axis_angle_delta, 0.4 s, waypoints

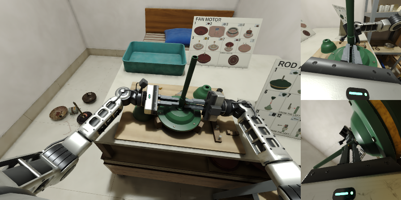R 453 -89 130, -1 100 3, -38 2 -92, 10. L 452 -42 131, 7 -99 -8, -97 -5 -25, 9. Base. Head 8 49. Camera 117 11 513, 65 10 -75, 15 -99 0

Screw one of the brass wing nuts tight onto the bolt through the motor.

right position: 0.0 0.1 -0.1; rotation: -0.02 1.00 0.04 26.1; gripper: 0.0
left position: 0.0 0.0 0.0; rotation: 0.07 -0.99 -0.08 53.0; gripper: 0.0
base: 0.0 0.0 0.0
head: -0.1 0.0
